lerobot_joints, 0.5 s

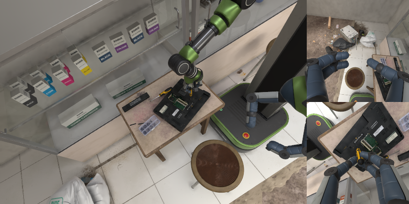R joints -4 10 59 16 -102 26, 431 -174 813, 4 -3 -100, 91 -40 5, 0, tips 0 -7 144, 12 13 146, -12 6 146. L joints 10 -3 132 47 -87 79, 558 202 1234, 76 0 -64, 1 -100 1, 38, tips 0 28 129, 12 -27 130, -12 -27 130. Torso joints 822. Camera 734 207 1608, -10 -48 -87, -84 51 -18
{"right_j1.pos": -3.6, "right_j2.pos": 9.6, "right_j3.pos": 58.9, "right_j4.pos": 15.9, "right_j5.pos": -101.8, "right_j6.pos": 26.4, "right_grip.pos": 0, "right_thumb_x.pos": 0.0, "right_thumb_y.pos": -7.5, "right_thumb_z.pos": 144.3, "right_index_x.pos": 11.5, "right_index_y.pos": 13.2, "right_index_z.pos": 146.0, "right_middle_x.pos": -11.5, "right_middle_y.pos": 5.9, "right_middle_z.pos": 146.1, "left_j1.pos": 9.6, "left_j2.pos": -2.5, "left_j3.pos": 132.4, "left_j4.pos": 47.1, "left_j5.pos": -87.1, "left_j6.pos": 78.5, "left_grip.pos": 30, "left_thumb_x.pos": 0.0, "left_thumb_y.pos": 28.0, "left_thumb_z.pos": 129.5, "left_index_x.pos": 11.5, "left_index_y.pos": -26.6, "left_index_z.pos": 130.2, "left_middle_x.pos": -11.5, "left_middle_y.pos": -26.6, "left_middle_z.pos": 130.2, "t1.pos": 822.4}

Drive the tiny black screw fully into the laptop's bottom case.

{"right_j1.pos": 1.6, "right_j2.pos": -0.1, "right_j3.pos": 70.5, "right_j4.pos": 39.5, "right_j5.pos": -71.7, "right_j6.pos": 82.5, "right_grip.pos": 0, "right_thumb_x.pos": 0.0, "right_thumb_y.pos": 5.0, "right_thumb_z.pos": 138.6, "right_index_x.pos": 11.5, "right_index_y.pos": -1.7, "right_index_z.pos": 140.0, "right_middle_x.pos": -11.5, "right_middle_y.pos": -0.7, "right_middle_z.pos": 143.2, "left_j1.pos": 9.5, "left_j2.pos": -2.5, "left_j3.pos": 132.4, "left_j4.pos": 47.0, "left_j5.pos": -87.1, "left_j6.pos": 78.5, "left_grip.pos": 30, "left_thumb_x.pos": 0.0, "left_thumb_y.pos": 28.2, "left_thumb_z.pos": 129.6, "left_index_x.pos": 11.5, "left_index_y.pos": -26.7, "left_index_z.pos": 130.1, "left_middle_x.pos": -11.5, "left_middle_y.pos": -27.1, "left_middle_z.pos": 130.0, "t1.pos": 822.3}
